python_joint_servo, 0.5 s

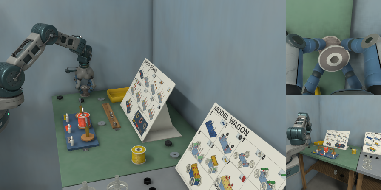R joints -19 -28 47 78 -18 46 3, 506 472 845, -7 24 -97, 55 82 17, 48, tips 0 -33 157, 33 0 157, 0 33 157, -34 0 157. Torso joints 570. Base. Camera 699 -1315 1544, 8 92 -39, 100 -9 0
arm.servo_j([-0.324, -0.487, 0.825, 1.362, -0.313, 0.795, 0.054])
arm.gripper.move(0.048)
arm.move_thumb(0.000, -0.033, 0.157)
arm.move_index(0.033, 0.000, 0.157)
arm.move_middle(0.000, 0.033, 0.157)
arm.move_ring(-0.034, 0.000, 0.157)
torso.move(0.570)
base.move(0.000, 0.000, 0.000)

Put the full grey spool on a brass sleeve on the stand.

arm.servo_j([-0.292, -0.499, 0.800, 1.410, -0.313, 0.775, 0.030])
arm.gripper.move(0.033)
arm.move_thumb(0.000, -0.026, 0.155)
arm.move_index(0.024, 0.000, 0.154)
arm.move_middle(0.000, 0.024, 0.154)
arm.move_ring(-0.024, 0.000, 0.154)
